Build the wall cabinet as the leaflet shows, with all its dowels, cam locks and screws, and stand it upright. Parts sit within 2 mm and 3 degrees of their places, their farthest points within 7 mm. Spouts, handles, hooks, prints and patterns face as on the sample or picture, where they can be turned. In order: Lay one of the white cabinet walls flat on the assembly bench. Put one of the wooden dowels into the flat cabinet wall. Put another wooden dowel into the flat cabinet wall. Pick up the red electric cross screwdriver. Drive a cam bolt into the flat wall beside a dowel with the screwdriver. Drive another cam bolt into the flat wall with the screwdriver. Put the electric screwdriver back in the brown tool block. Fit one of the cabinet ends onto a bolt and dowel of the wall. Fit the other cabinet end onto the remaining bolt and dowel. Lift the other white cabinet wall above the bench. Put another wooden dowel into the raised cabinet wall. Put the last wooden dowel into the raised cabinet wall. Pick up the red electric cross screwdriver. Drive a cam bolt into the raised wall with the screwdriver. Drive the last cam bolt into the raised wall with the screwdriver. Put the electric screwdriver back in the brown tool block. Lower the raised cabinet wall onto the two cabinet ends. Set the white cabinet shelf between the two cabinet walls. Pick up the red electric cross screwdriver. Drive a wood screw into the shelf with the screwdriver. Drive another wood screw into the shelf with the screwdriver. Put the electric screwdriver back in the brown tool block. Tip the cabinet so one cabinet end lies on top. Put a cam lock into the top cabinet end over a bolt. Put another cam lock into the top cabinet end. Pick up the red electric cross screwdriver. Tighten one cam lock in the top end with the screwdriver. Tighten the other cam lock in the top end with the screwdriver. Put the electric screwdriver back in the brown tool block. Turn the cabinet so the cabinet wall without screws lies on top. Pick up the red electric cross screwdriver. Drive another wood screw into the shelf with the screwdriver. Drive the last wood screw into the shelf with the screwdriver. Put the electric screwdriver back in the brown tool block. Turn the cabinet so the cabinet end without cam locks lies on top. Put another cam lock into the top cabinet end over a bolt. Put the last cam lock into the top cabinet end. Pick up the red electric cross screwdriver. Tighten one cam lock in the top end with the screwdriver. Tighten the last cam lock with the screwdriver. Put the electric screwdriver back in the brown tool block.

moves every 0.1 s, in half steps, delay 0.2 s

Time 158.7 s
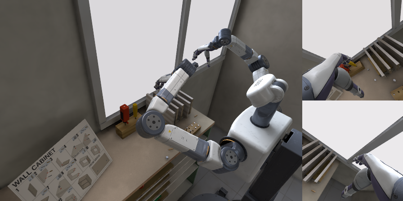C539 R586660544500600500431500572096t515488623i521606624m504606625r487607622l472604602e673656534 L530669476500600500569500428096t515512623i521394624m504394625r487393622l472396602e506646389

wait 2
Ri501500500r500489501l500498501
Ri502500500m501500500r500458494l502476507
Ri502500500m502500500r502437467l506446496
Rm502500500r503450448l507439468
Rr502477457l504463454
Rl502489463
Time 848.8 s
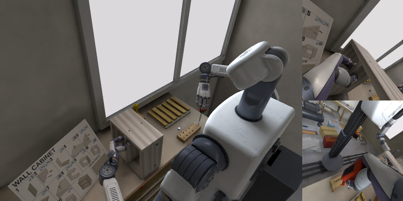C539 R589703489500600493489494401036t514519624i521569626m504570626r487562622l472563609e658646481 L479710421571517568569500427010t515467624i523442625m507442625r490458556l478458551e496695297

hold
hold
R473482486500506500500 L502502499
R446464470500512500500 L502504499
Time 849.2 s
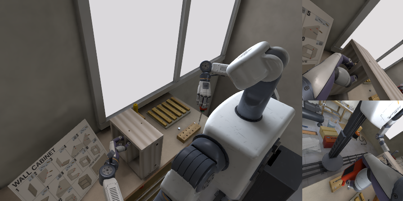C539 R589701488500600493489494401036t514519624i521569626m504570626r487562622l472563609e659645481 L479710421571517568569500427010t515467624i523442625m507442625r490458556l478458551e496695297

R419448456500516500500e467504517 L500508500
R410442448500518500500 L500510500
R405438446500520500500 L500512500
R404438447500520500500 L500512500
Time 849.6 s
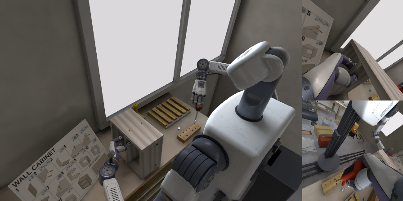C539 R578694482500600494481494402036t514519624i521569626m504570626r487562621l472563609e655646483 L479710421571517568569500427010t516467624i524442625m507442625r490458556l478458551e497695297

R405440449500520500500 L500512500
R404440450500522500500
R402438449500522500500
R402438449498520501500e420492520 Lt501475490i498512495m498512494r500499500
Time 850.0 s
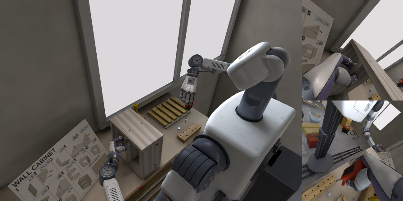C539 R560683472499600494468494405036t514519624i521569626m504570626r487562621l472563609e644648487 L479710421571517568569501427010t516467624i524442625m507442625r490458556l478458551e497696298

R404440447498520501500
R404440447500520500500
R404438447500522500500
R404438450501522502500
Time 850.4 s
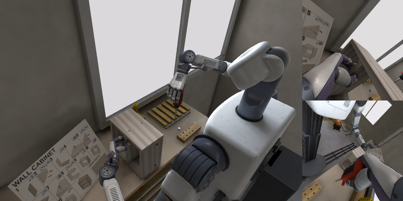C539 R541671461499600494455494411036t514519624i521569626m504570626r487562621l472563609e629647491 L479710421571517568569501427010t517467624i524442625m506442625r490457556l478458551e497696298

R402438449501520502500
R404438447501520502500
R404440447500520500500e407458492 Lt499476491i497512496
R404438447498522501500
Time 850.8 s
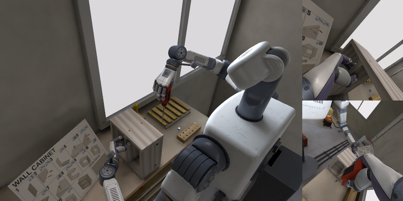C539 R522659451498600495443495418036t514519624i521569626m504570626r487562621l472563609e609644492 L479710421571517568569501427010t517467624i525442625m506442625r490457556l478458551e497696298

R405438449500520500500
R409444451501520502500
R430470462501516502500
R452496477
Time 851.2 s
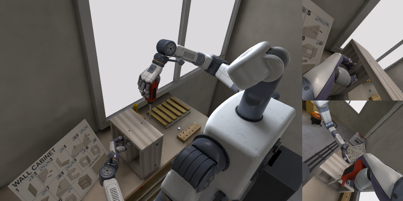C539 R504647440498600495432495427036t514519624i521569626m504570626r487562621l472563609e590635489 L479710421571517568569501427010t516467624i524442625m506442625r490457556l478458551e497696298

R477508491498504501500t501533490m500483493r501500500
R492504499
hold
L502512499
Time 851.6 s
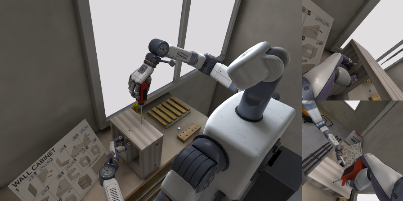C539 R495646436497600495428494431036t514519624i521569626m504570626r488562622l472563609e581632486 L479710421571517568569501427010t516467624i524442625m506442625r490457556l478458551e497696298

Lt498476490m500511494
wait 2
R497500503
R495500504
hold
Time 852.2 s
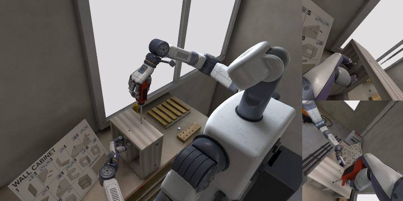C539 R495646436496600495428494431036t514519624i521569626m503570626r488562622l472563609e581632486 L479710421571517568569501427010t517467624i524442626m507442624r490457556l478458551e497696298

hold
R498500501
hold
hold
Lt497477491i497513495
hold
hold
L502512499
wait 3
R503502497
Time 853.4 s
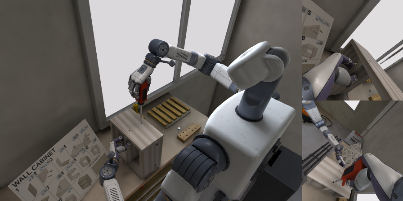C539 R495646436496600495428494431036t514519624i521569626m503570626r488562622l472563609e581632486 L479710421571517568569501427010t516467624i524442626m507442625r490457556l478458551e497696298

R505506493
R505508493
R502508499t502533490r500501500 Lt496477491
R498506501
R498504501
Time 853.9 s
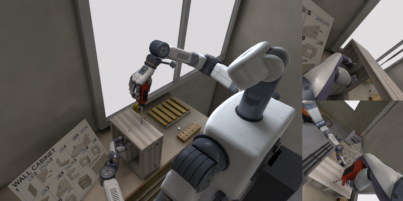C539 R496647435496600495428494431036t514519624i521569626m503570626r488562622l472563609e581633486 L479710421571517568569501427010t516467624i524442626m507442625r490457556l478458551e497696298

R498504501
hold
R498502501
hold
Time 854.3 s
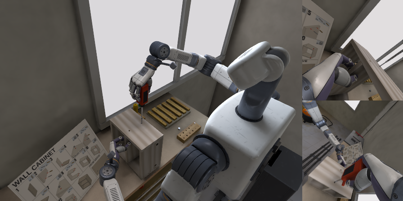C539 R496648435496600495428494431036t514519624i521569626m503570626r488562622l472563609e582634486 L479710421571517568569501427010t516467624i524442626m507442624r490457556l478458551e497696298

hold
R498500501
hold
hold
hold
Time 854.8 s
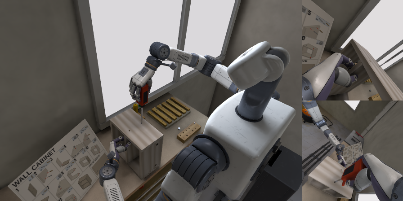C539 R496649435496600495428494431036t514519624i521569626m503570626r488562622l472563609e582634486 L479710421571517568569501427010t516467624i524442626m507442624r490457556l478458551e497696298

R496504501
R496510501 Lt495477491
R497514503
R500512503
R500510503
